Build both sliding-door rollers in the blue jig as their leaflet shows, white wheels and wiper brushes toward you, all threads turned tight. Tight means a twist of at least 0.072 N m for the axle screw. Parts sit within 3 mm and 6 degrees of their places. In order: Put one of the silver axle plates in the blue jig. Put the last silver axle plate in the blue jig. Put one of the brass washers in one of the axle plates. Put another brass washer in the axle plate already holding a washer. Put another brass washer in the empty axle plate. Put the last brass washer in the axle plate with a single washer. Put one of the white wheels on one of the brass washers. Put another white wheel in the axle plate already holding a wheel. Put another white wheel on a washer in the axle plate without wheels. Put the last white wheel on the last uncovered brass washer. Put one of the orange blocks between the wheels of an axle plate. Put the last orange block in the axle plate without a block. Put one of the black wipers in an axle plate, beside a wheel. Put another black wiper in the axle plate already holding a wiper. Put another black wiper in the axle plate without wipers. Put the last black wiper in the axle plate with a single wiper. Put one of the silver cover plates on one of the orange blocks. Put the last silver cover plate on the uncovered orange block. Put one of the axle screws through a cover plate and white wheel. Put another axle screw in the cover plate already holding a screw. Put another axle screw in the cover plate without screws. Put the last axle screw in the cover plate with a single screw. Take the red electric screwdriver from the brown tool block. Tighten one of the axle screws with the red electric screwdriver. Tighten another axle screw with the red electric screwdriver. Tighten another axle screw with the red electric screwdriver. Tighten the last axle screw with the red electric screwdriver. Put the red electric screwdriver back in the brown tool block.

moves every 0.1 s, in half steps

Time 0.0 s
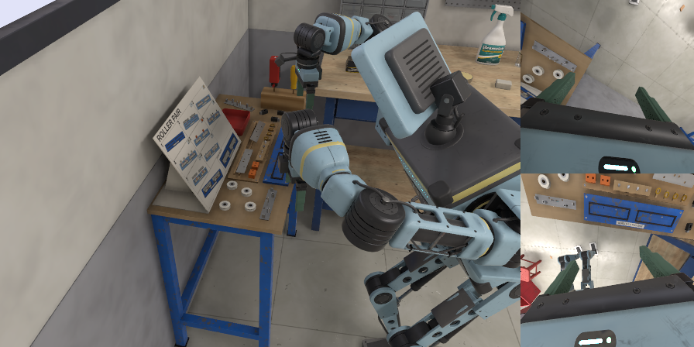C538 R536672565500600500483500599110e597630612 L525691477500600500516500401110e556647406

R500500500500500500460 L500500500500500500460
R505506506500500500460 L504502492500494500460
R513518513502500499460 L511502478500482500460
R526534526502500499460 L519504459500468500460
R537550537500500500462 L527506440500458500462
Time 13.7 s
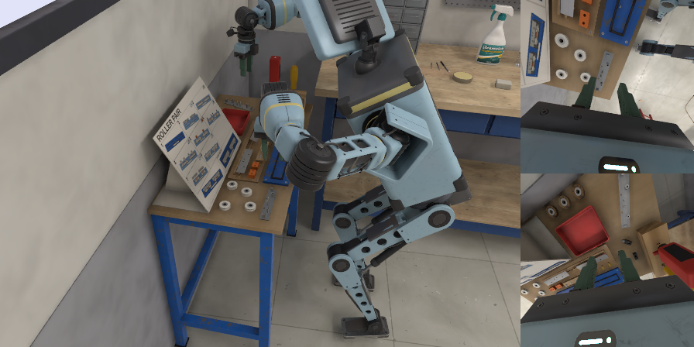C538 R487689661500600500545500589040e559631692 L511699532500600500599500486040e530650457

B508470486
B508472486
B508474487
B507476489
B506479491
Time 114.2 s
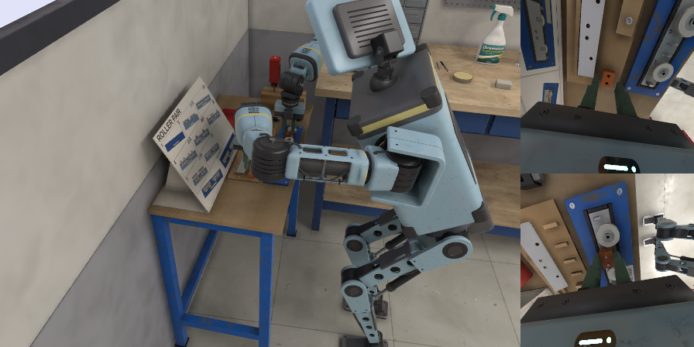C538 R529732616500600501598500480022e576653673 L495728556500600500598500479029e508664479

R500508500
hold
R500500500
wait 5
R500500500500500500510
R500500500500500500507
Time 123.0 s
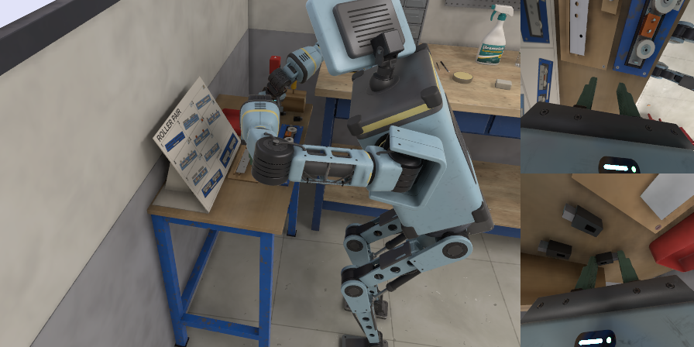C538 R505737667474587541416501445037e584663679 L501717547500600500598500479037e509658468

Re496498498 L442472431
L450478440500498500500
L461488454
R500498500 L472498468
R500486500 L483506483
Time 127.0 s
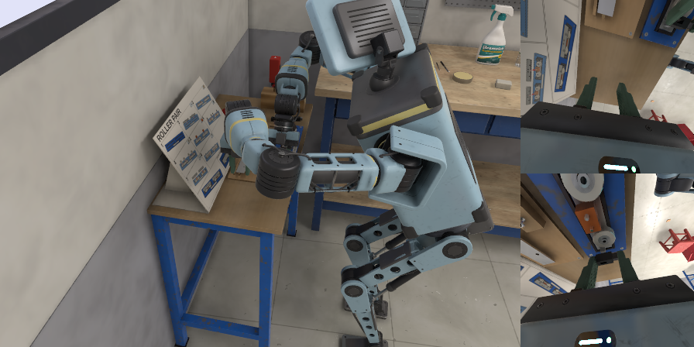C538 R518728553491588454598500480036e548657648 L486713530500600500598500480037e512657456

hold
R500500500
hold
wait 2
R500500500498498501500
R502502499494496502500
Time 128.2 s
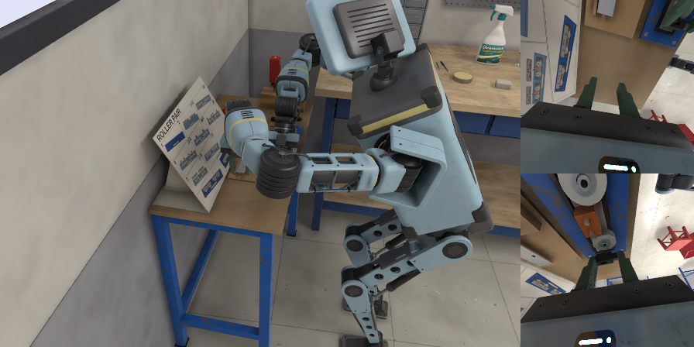C538 R518730553491586449598500482036e549660650 L486713529500600500598500480037e512657456

R500510500
R501508502
R500508500
R500510500
R500510500
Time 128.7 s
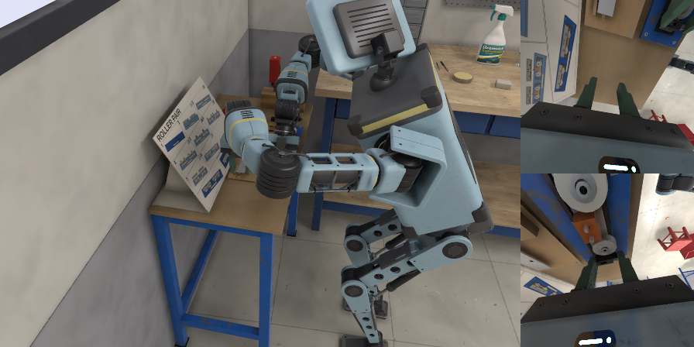C538 R518733553491586449598500482036e549661650 L486713529500600500598500480037e512657456

R500508500
hold
hold
R500500500500500500510
R500500500500500500508
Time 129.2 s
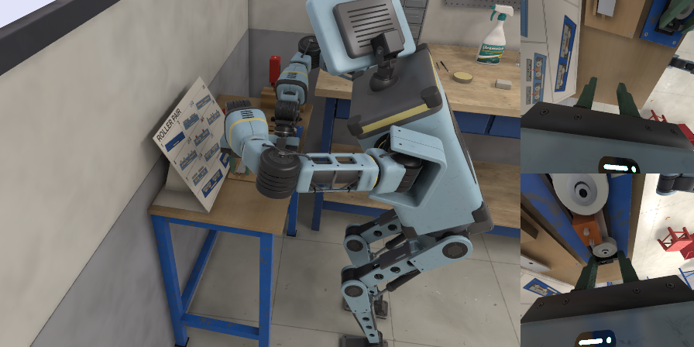C538 R518733553491586449598500482044e548662650 L486713530500600500598500480037e512657456

hold
hold
hold
R500492500
R500478500
R500472510
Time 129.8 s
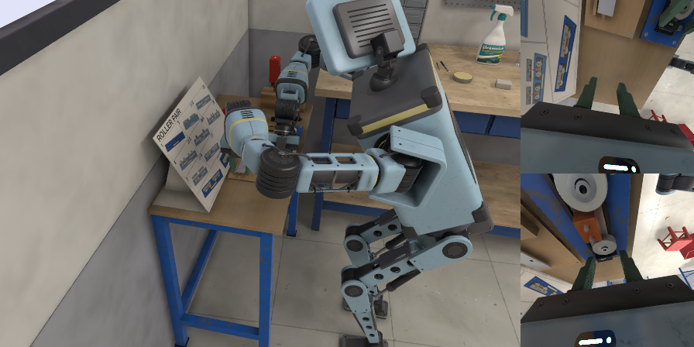C538 R518731553491586449598500482044e549661650 L486713530500600500598500480037e512657456

R499474521
R501482543506500498500
R501490568513502497500e531480532
R501496591519502495500e538478538
R500500605521502494500e545482543
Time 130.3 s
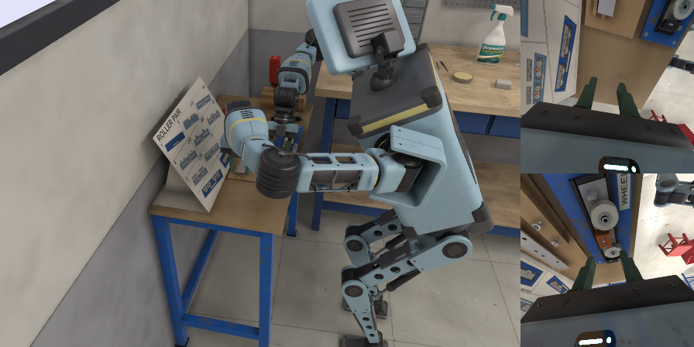C538 R518727567492590457598500481044e556656658 L486713530500600500598500480037e512657456

R499502611521502494500e547488542
R500502612521502494500e547490539
R500502612521502494500e548490538
R502502614522502495500e546490532
R499502614522504495500
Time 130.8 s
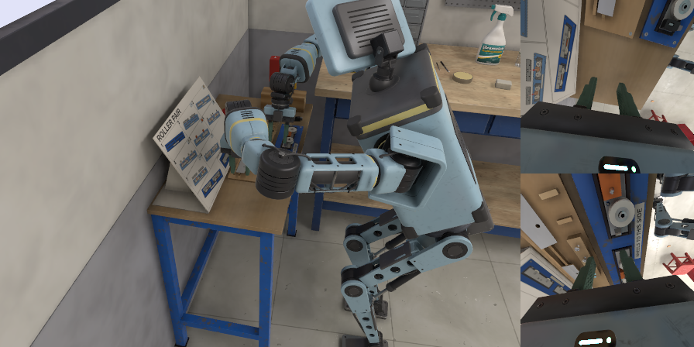C538 R518727597496596474598499479044e568654669 L486713530500600500598500480037e512658456

R499502614522504495500
R500502612522502495500
R500500612522502495500e535494518
R500500612522502495500e534494517
R499500614522502495500e528496513
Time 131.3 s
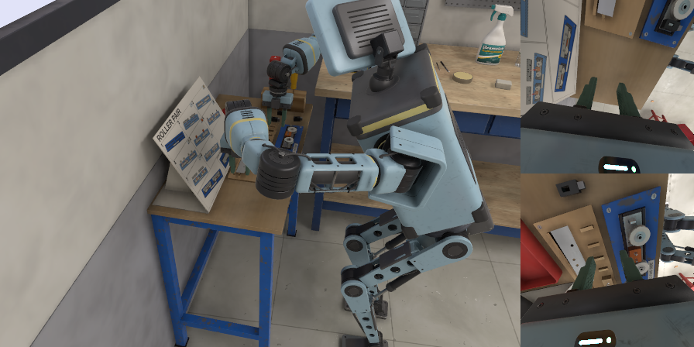C538 R518727624499600491597499477044e579654675 L486713530500600500598500480037e512658456

R500502605522502495500
R501502594522502495500
R502504573522502495500
R500508554522502495500e494508499
R498512532517502496500e492512499
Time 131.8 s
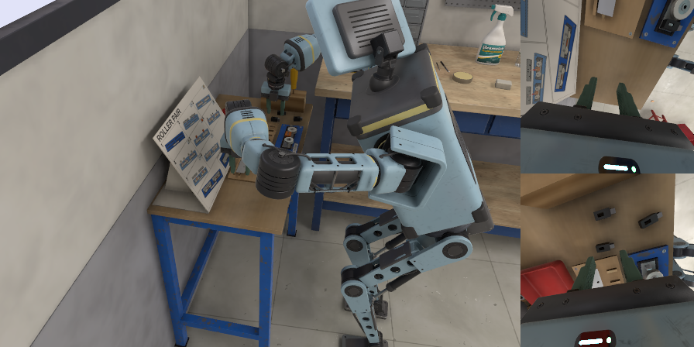C538 R518728650504599512597500475044e583654677 L486713530500600500598500480037e512658456

R500514516e496514501
R499510506
hold
hold
R502500499
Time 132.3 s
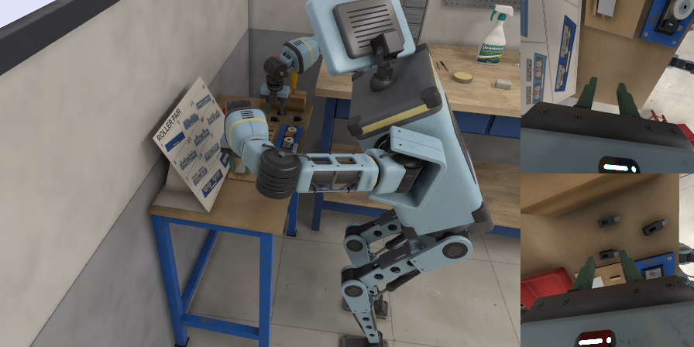C538 R517730652504599516597500474044e582656677 L486713530500600500598500480037e512658456

hold
hold
hold
R502512499
R503524500
R503530500500502500500
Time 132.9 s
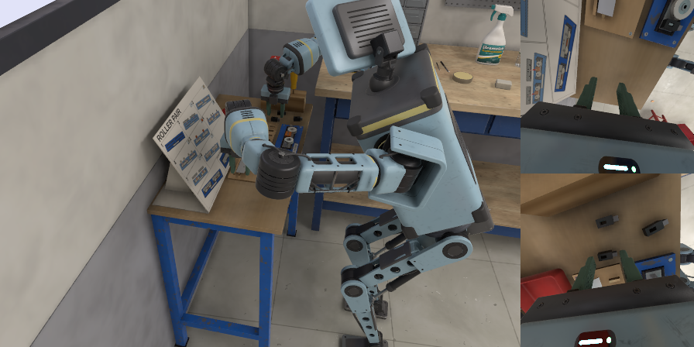C538 R518732652504599516597500474044e582657677 L486713529500600500598500480037e512658456

R501528502
R502520499
R500512500
hold
R500502500
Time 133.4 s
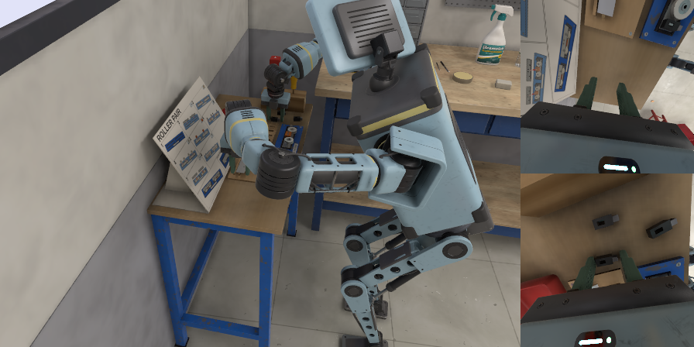C538 R518737652504599516596500473044e581659677 L486713530500600500598500480037e512658456

R500500500499500498484
hold
R500500500500500500500
hold
R500498500
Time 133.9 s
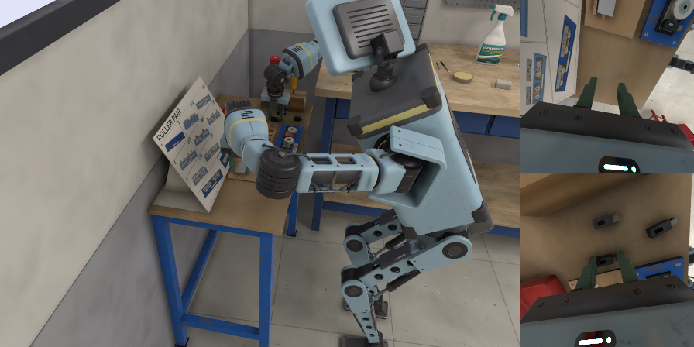C538 R518737652505599515596499473036e581659677 L486713530500600500598500480037e512658456

R500486500
R502470499
R502460493
R500458484
R502466470e495478494
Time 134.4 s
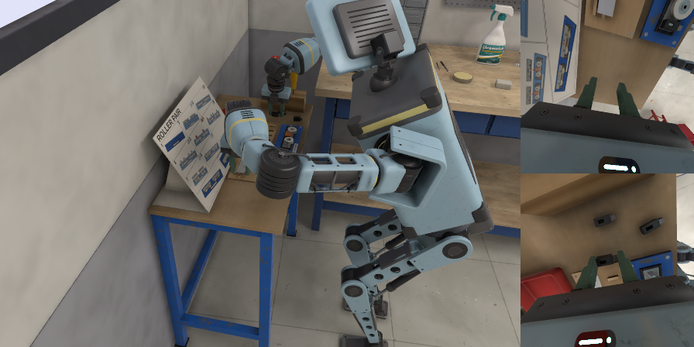C538 R519730650505599515596500473036e582657677 L486713530500600500598500480037e512658456

R503474456500498500500e487480490
R506484434e475484484
R508494417500498500500e465484479
R508500404499496498500
R508500398
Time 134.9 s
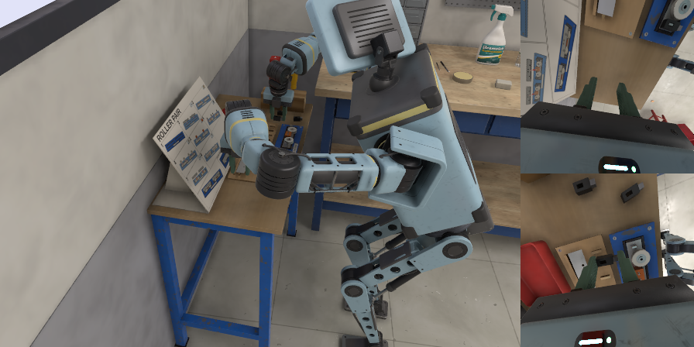C538 R520726632504599516597500475036e575652672 L486713530500600500598500480037e512658456

R509500396500498500500
R510500397500498500500e443484454
R510500397
R508498398499498498500
R509500403500496500500
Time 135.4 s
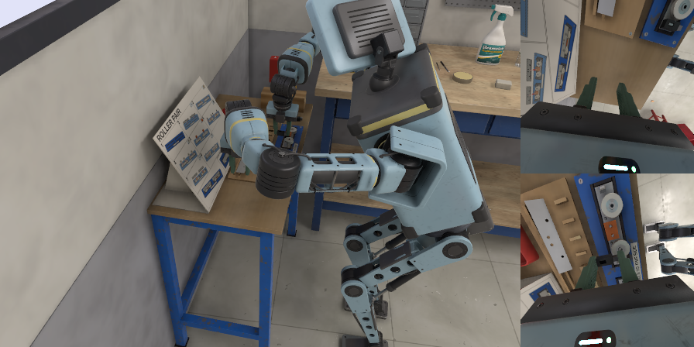C538 R523726607504599516597500477036e559649659 L486713530500600500598500480037e512658456

R508500411
R505502427498498501500e462490449
R505506445499498498500e472494461
R504510463499498498500
R501512479500498500500
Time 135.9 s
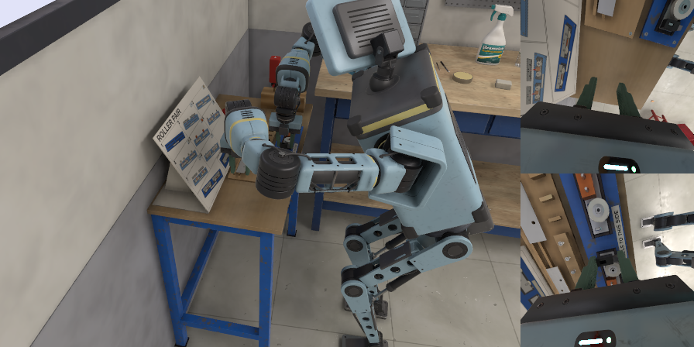C538 R525727587504599516598500479036e549648646 L486713529500600500598500480037e512657456

R500510490
R500508497
R500506500
hold
hold
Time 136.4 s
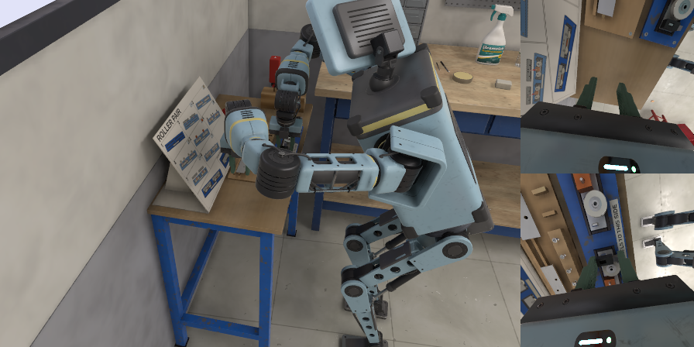C538 R525729585503599516598500480036e548649645 L486713530500600500598500480037e512658456

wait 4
R501500502
R501502502
R500504503498498501500
R501506502
R501508502500500500500
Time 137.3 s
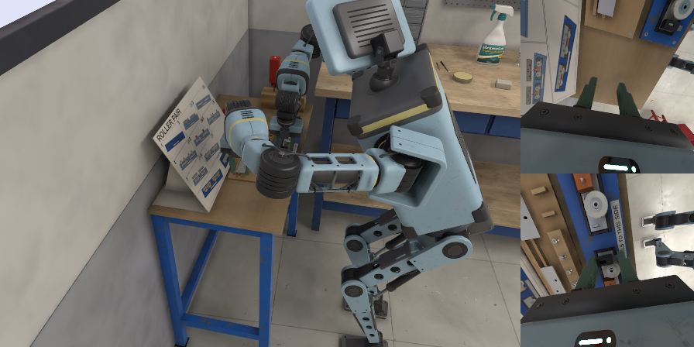C538 R525730586503599516598500481036e548650646 L486713530500600500598500480037e512658456

R500510500
R499510498
R500510500
R500508500
R500508500
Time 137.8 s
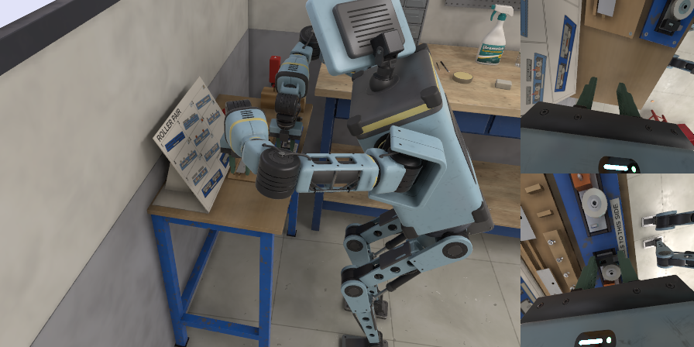C538 R525732586503599516598500481036e548651645 L486713530500600500598500480037e512658456

R500508500
R500508500
R500506500
R500504500
hold
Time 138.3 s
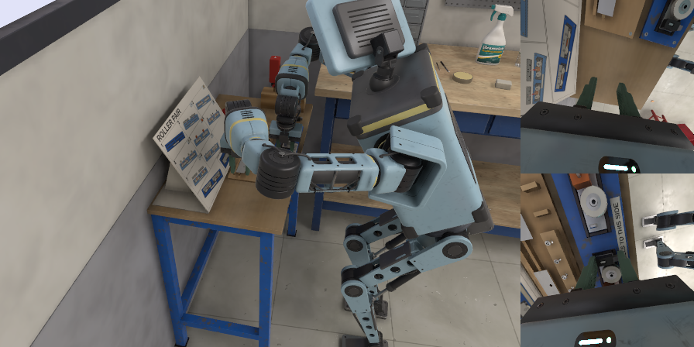C538 R525734586503599516598500481036e547652645 L486713530500600500598500480037e512658456

hold
hold
R500500500500500500510
R500500500500500500508
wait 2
R500492500
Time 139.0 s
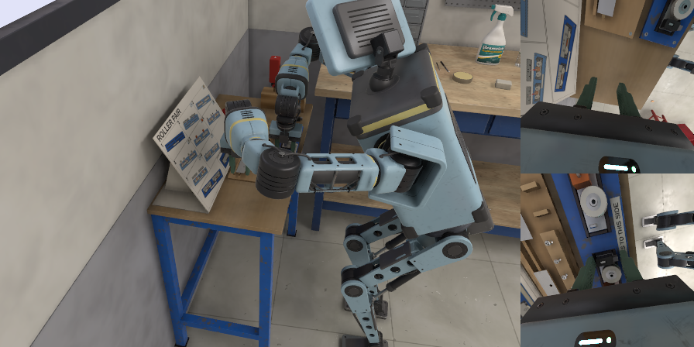C538 R525734586503599516598500481044e547652645 L486713530500600500598500480037e512658456

R500480500
R499474506
R501476517
R502482537502500499500
R502488560503500498500e532488536
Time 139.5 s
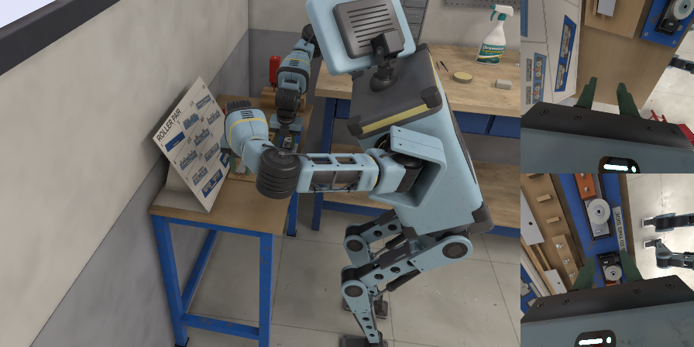C538 R525728590503599516598500481044e550650649 L486713529500600500598500480037e512658456

R501494581504500499500
R501496594506500501500
R500498602504500499500
R501498607506498498500
R502500606506498498500e560504549
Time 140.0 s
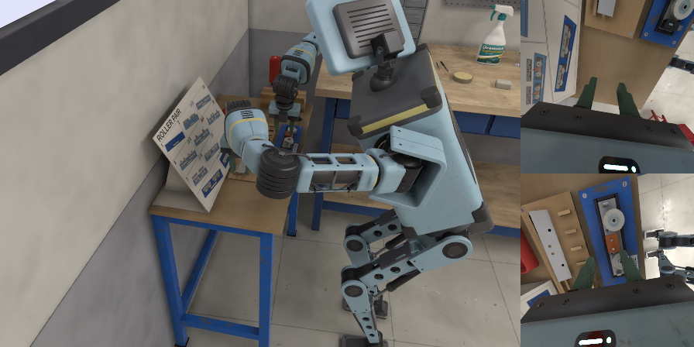C538 R525727615504598520598500481044e565650664 L486713530500600500598500480037e512658456

R501500604507500499500e562500545
R500498605506500501500
R500498605507500499500
R501498604
R503500603507500499500e553526532
